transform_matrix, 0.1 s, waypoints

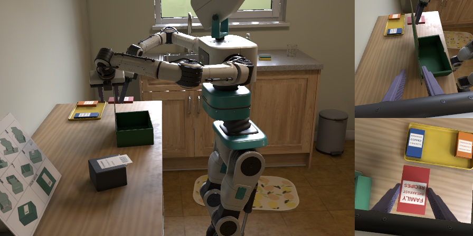R 516 -289 97, 32 -4 -95, -11 -99 0, 76. L 576 155 238, -1 -64 -77, -100 1 0, 45. Base. Camera 562 1748 727, -15 -93 -35, -98 17 -2
right matrix: 0.940 -0.114 0.322 0.516 -0.109 -0.993 -0.036 -0.289 0.324 -0.001 -0.946 0.097; gripper: 0.076
left matrix: -0.004 -1.000 -0.007 0.576 -0.767 0.007 -0.641 0.155 0.642 0.003 -0.767 0.238; gripper: 0.045
base: 0.000 0.000 0.000

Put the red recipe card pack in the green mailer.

right matrix: 0.942 -0.129 0.310 0.481 -0.124 -0.992 -0.037 -0.206 0.312 -0.003 -0.950 0.114; gripper: 0.073
left matrix: -0.009 -1.000 -0.010 0.576 -0.772 0.013 -0.635 0.155 0.635 0.002 -0.772 0.237
